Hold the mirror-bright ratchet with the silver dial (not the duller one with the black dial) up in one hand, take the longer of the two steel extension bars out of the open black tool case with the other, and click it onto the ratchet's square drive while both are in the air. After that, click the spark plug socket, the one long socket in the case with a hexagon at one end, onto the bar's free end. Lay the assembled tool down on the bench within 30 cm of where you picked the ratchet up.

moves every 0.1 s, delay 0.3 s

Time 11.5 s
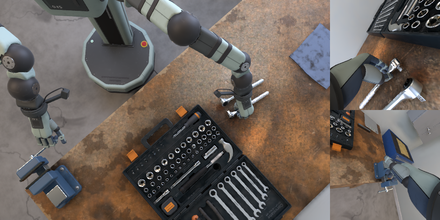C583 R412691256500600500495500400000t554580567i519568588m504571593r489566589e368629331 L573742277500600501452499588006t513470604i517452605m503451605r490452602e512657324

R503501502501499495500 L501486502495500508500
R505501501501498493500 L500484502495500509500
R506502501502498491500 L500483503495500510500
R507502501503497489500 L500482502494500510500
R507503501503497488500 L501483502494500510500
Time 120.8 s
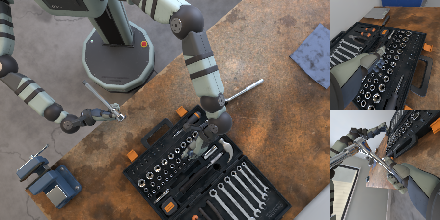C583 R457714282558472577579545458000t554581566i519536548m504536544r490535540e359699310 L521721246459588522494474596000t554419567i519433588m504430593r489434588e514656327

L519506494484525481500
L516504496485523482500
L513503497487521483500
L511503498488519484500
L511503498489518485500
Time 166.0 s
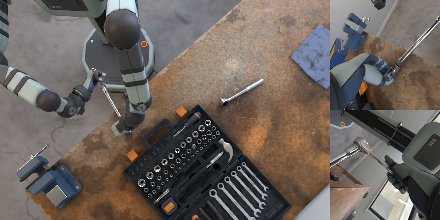C583 R448722305589540520474510596000t554581566i519536549m504536544r490535540e362683308 L459742262515598509584483551018t513476605i517445605m503446605r489448602e474640316

Lt500497499i500499500m500501500r500501499
Lt501488497i500502498m500503499
Lt501483495i500506497m500505498
Lt501481494i500509497m500505498r501502499
Lt501483495m500505498r501503499
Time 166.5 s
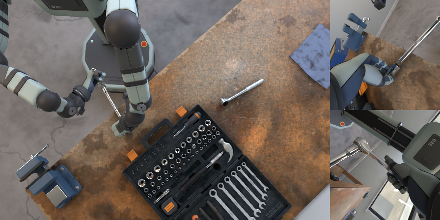C583 R448722305589540520474510596000t554581566i519536549m504536544r490535540e362683308 L459742262515598509584483551017t513476604i518446605m503447605r489450602e474640316

L499500501t501484495
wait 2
L499500501500501500500
L499500501500503500500
L498500501500505500500
L498500501500505500500
L498500501500505500500
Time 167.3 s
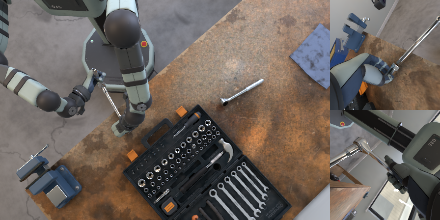C583 R448722305589540520474510596000t554581566i519536549m504536544r490535540e362683308 L459742262515598509585483550014t513474604i518447605m503448605r490451602e474640316

L498500501500504500500
hold
hold
hold
hold
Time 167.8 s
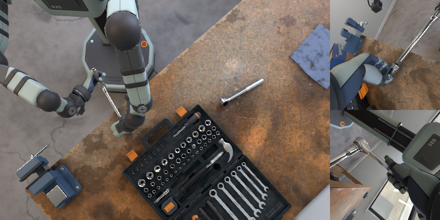C583 R448722305589540520474510596000t554581566i519536549m504536544r490535540e362683308 L459742262516598507589483543014t513474604i518447605m503448605r490451601e474641315

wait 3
R496499500500498500500
R493499499500496500500
R492498499499495501500
R493498500499495501500
R495499500
hold
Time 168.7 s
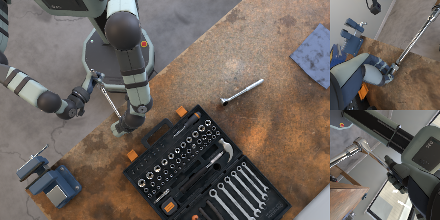C583 R446722304588540524470510595000t554581566i519536549m504536544r490535540e364680308 L459742262516598507589483543014t513474604i518447605m503448605r490451601e474641315

hold
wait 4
R500498501
R500498500
R500498499
R500498498
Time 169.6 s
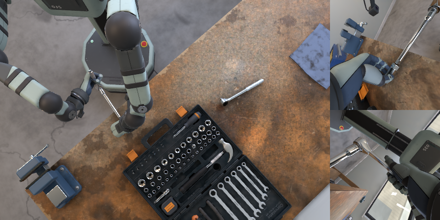C583 R445722304588541526467510594000t554581566i519536549m504536544r490535540e365678308 L459742262516598507589483543014t513474604i518447605m503448605r490451601e474641315

R501498499
R501499499
hold
hold
hold
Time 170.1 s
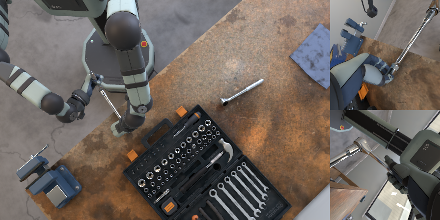C583 R446722302588541526467510594000t554581566i519536549m504536544r490535540e367677308 L459742262516598507589483543014t513474604i518447605m503448605r490451601e474641315

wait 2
R499498501
R500498499
R501499498
hold
R500499500
hold
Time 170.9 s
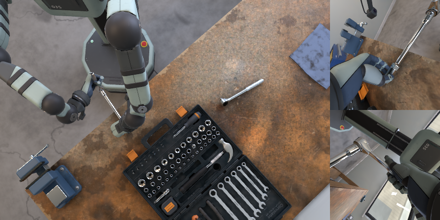C583 R447722301587541526467510594000t554581566i519536549m504536544r490535540e369676309 L459742262516598507589483543014t513474604i518447605m503448605r490451601e474641315

hold
hold
R499499501
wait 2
R499499501498499499500
hold
R500499500
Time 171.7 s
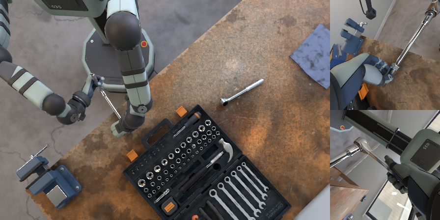C583 R447722301588541526468510594000t553581566i519536549m504536544r490535540e369676309 L459742262516598507589483543014t513474604i518446605m503448605r490452601e474641315

R500499500498499499500
hold
hold
hold
hold
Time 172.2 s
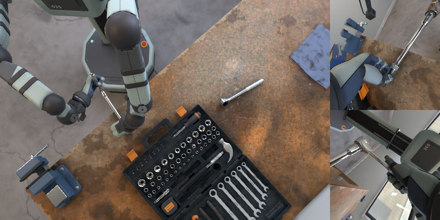C583 R447722301588540526467511594000t553581566i519537549m504536544r490535540e369676309 L459742261516598507589483543014t513474604i518446605m503448605r490452601e474641315

hold
R500499501498500499500
hold
R500498500497499499500
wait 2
R500499501498499499500
Lt501485495i499509497m501504499r499502499
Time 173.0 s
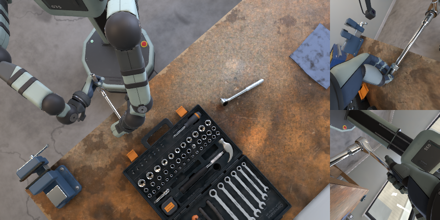C583 R447722301588540525467513594000t553581566i519537549m504536544r490535539e369676309 L459742261516598507589483543014t513474604i518446605m503448605r490452601e474641315

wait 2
R499498500497499499500
R500498500497499498500
R500498500497499498500
hold
R500498500497499499500
hold
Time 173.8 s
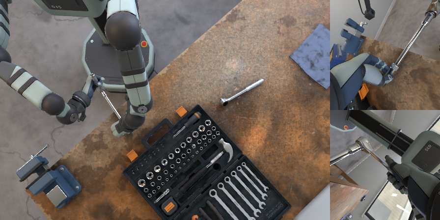C583 R447722300589539525467514593000t553582565i519537549m504536544r490535539e368676308 L459742261516598507589483543014t512474604i517447605m504448605r489452601e474641315

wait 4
R500498500497499498500
R500498500496499498500
R500498500496498498500
Lt502485495r501500500
hold
hold
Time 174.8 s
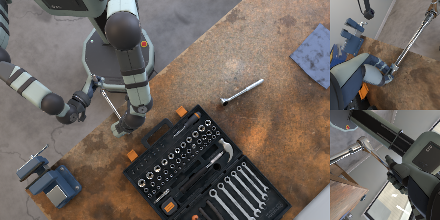C583 R447721300589539525467516593000t553582565i519537549m504536544r490534539e368676308 L459742261516598507589483543014t512474604i517447605m504448605r489452601e474641315

R501498499497499498500
R501498499496499498500
R501498499
R501498499496499498500
hold
Lt503488497i500507498m500503499r500499501
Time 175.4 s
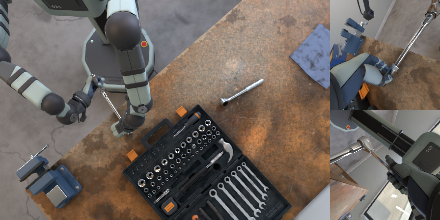C583 R448721300589538525467517593000t553582565i519537549m504536544r490534539e368676309 L459742261516598507589483543014t512473604i517447604m504448605r490452601e474641315

Lt502495499i500503500m500501500
Lt502496499i501501500
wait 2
R500498499496498498500
R501498499
R501498499496499498500
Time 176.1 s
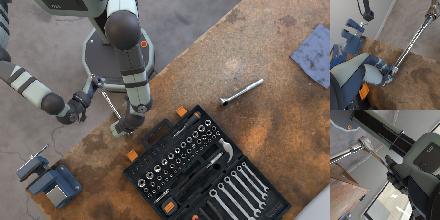C583 R448721300589538524467518593000t553582565i519537549m504536544r490534539e368676309 L459741261516599507589483543013t512473604i517448604m504449605r490451602e474641316

R501497499496499498500
Lt504494499
hold
Li500503499
hold
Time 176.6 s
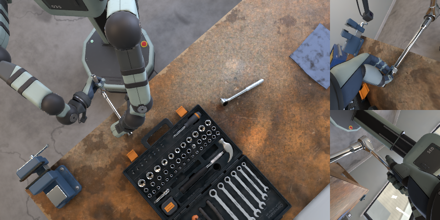C583 R448721299590537524467520592000t552583565i519537549m504536544r490534539e369676309 L459741261516599507589483543013t511474604i518448604m504449605r490451602e474641315

hold
R500498501497499499500
R500498501498499499500
R500498501499499500500
R499498501
R499499501499500501500
R499499502500500501500
hold
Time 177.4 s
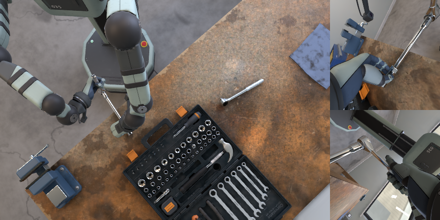C583 R448721299589538525467518593000t553582565i519537549m504536544r490534539e369676309 L459741261516599507589483543013t513474604i518448604m504449605r490451602e474641316

R499498502500499501500
R498498502500500501500
R498499502500500501500
hold
hold
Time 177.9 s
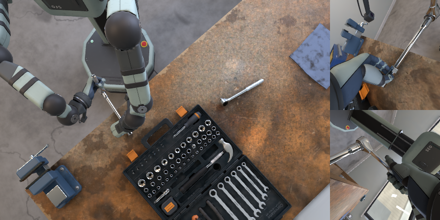C583 R448722300589539525467515593000t553581566i519537549m504536544r490535539e370676309 L459741261516599507589483543013t513474604i518448604m504449605r490451602e474641316

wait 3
R500499502498500501500
hold
R501499502497500502500
R501500502497500503500
R501500502497499503500
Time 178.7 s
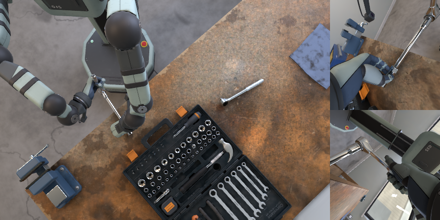C583 R448722300588540525467515593000t553581566i519537549m504536544r490535539e370676309 L459741261516598507589483543013t513474604i518448604m504449605r490451602e474641316

R501500502497499502500
R501500502497500502500
R501500502497500501500
hold
hold
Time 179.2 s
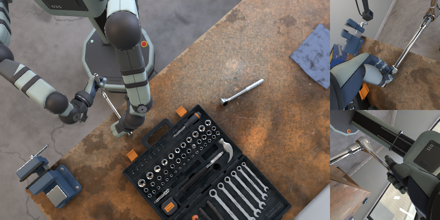C583 R449723300586544524466517592000t553581566i519537549m504536544r490535539e372674309 L459741261516599507589483543013t513474604i518448604m504449605r490451602e474641316

hold
hold
hold
R499499501498499500500
R500499500497499499500
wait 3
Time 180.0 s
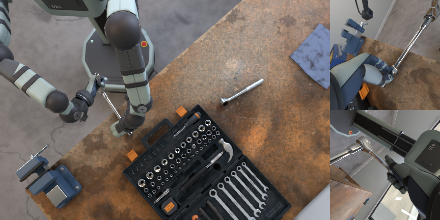C583 R449723300586545523466518592000t553581566i519537549m504536544r490535539e372674309 L459741261516598507589483543013t513474604i518448604m504449605r490451602e474641316

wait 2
R499499501499499500500
R498499502500499501500
R498499503
R497499503500500501500
R497499504 Li500502500m500501499
R496499505
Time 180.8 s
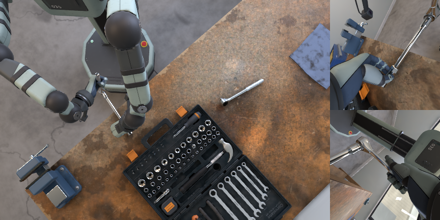C583 R449723300586546523466517592000t553581566i519537549m504536544r490535539e372674309 L459741261516599507589483543013t514474604i518448604m504449605r490451602e474641316

R497498504499499500500
hold
hold
R499499502
hold
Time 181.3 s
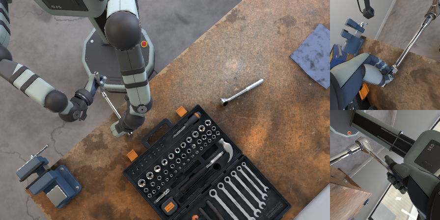C583 R448723301586546524466517592000t553581566i519537549m504536544r490535539e371674309 L459741261516598507589483543013t514474604i518448605m504449604r490451602e474641316

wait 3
R497499502500500501500
R496499504
R495498506
R495498507
R495499506
hold
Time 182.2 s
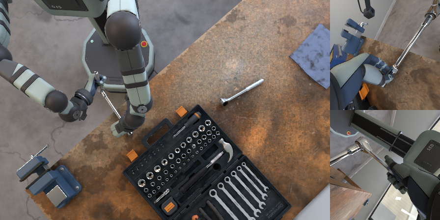C583 R448723302586546524466516593000t554581566i519537549m504536544r490535539e369675309 L459741261516599507589483543013t514474604i518448605m504449604r490451602e474641316

hold
hold
R499498502
hold
hold
hold
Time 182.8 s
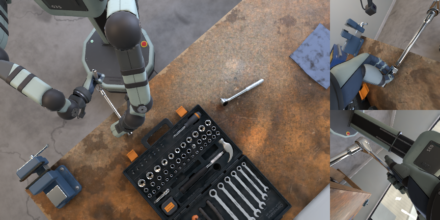C583 R447723304585546524465516592000t554581566i519537549m504536544r490535539e367675308 L459741261516599507589483543013t514474604i518448605m504449604r490451602e474641316

R499499500
R499500499 Lt501495499
R499500499
R499500499
hold
hold
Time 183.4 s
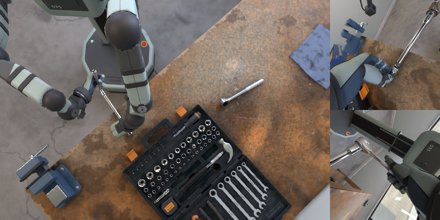C583 R447723303585546524465516592000t554581566i519537549m504536544r490535539e368675309 L459741261516599507589483543013t513474604i518448605m504449604r490451602e474641316

hold
hold
R499498501500501501500
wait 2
R499499502499500500500
Lm500500501
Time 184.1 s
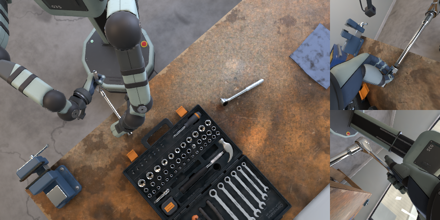C583 R447723302585546524466515593000t554581566i519537549m504536544r490535539e368675309 L459741261516599507589483543013t513474604i518448605m504449604r490451602e474641316

hold
hold
R499498501
R500498501
hold
hold
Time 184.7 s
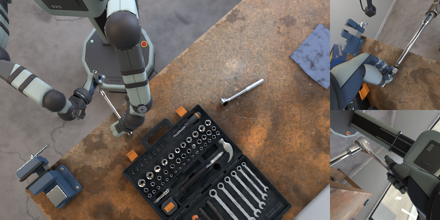C583 R447723302586546524466516593000t554581566i519537549m504536544r490535539e368675309 L459741261516599507589483543013t513474604i518448605m504448605r490451602e474641316

hold
R499499500
R500499498
R501498498
R502499498
R502499497
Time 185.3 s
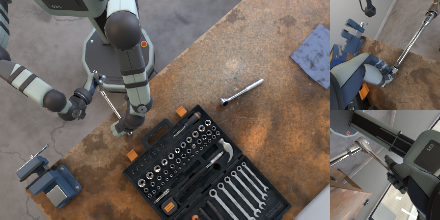C583 R447723302586546524466516593000t554581566i519537549m504536544r490535539e369675309 L459741261516599507589483543013t513474604i518448605m504448605r490451602e474641316

R502499497
hold
R500500499
hold
hold
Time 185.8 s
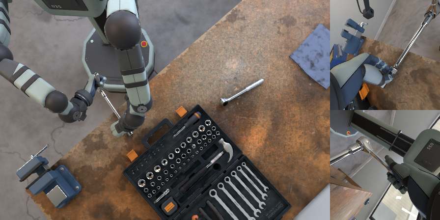C583 R448723301585546523467515593000t553581566i519537549m504536544r490535539e372674309 L459741261516599507589483543013t513474604i518448605m504448605r490451602e474641315

hold
R499499503
R498499504
R497499505 Lm500501499
R496499505 Lt501496499i500502499
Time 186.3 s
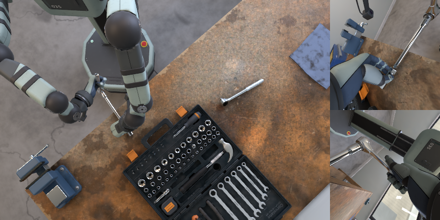C583 R448723300585546523467515593000t553581566i519537549m504536544r490535539e372674309 L459741262516599507589483543013t513474604i518448605m504448605r490451602e474641315

Lt500499500i500501500
Lt500501500i500499500m500500501
Lm500499501r500499500
Li500499500m500498500r500498500
Lt500500499i500499500
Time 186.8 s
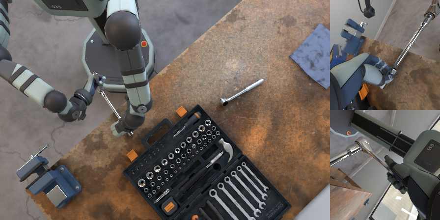C583 R447723301586546523466516593000t554581566i519537549m504536544r490535539e370675309 L459742262516598507589483543015t513475605i518447605m504448605r490451602e474641315

Lt500502500i500497500m500496500r500496500
Lt500506500i500494500m500494500r500492500
Li500493500r500492500
Lt500503500i500496500r500494500
Li500500501
Li500502500
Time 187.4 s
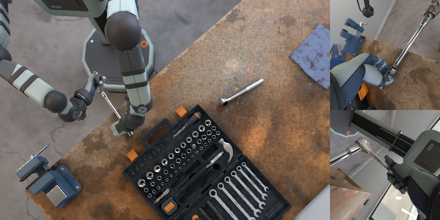C583 R448723301586546524466516593000t554581566i519537549m504536544r490535539e370675309 L459742262516598508589483543023t513478604i518443605m504443605r490446602e474641315

L499499501
L500500500
L501501499
L501501499
L501501499
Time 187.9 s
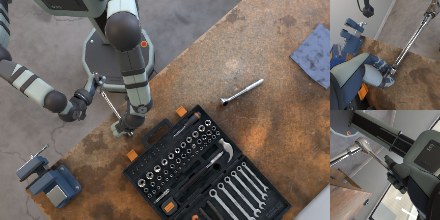C583 R448723302586546524466516593000t554581566i519537549m504536544r490535539e370675309 L459742261516598507589483543028t513481604i518441605m504440605r490440602e474641315

L500500499
hold
hold
hold
hold
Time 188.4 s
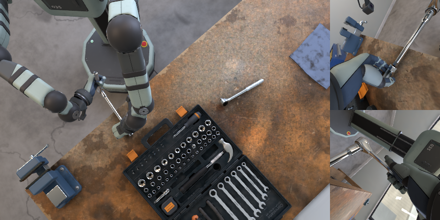C583 R448723301586546524466516593000t554581566i519537549m504536544r490535539e370675309 L460743260516598507589483543028t513481604i518441605m504440605r490440602e474642315

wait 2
L500499502t500496500i500502500m500504500r500503500
Lt500495500i500504500m500505500r500505500
Lt500495500m500505500
Lt500496500i500504500m500505500r500505500
Lt500501500i500499500m500505500r500505500
Lm500503500r500505500
Lt501487496i499506498m500503498
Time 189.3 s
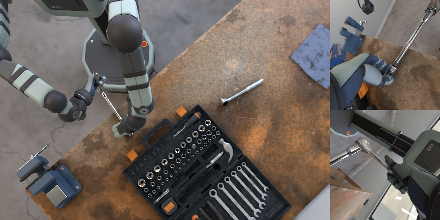C583 R448723301586546524466516593000t554581566i519537549m504536544r490535539e370675309 L460743260516598507589483543020t513477605i518444605m504446605r490445602e475642315

Lt502473490i499514496m500505497
Lt503466485i499518494m500509496
Lt503470486m500510496r500505498
Li500518493m500511495
Li500519493
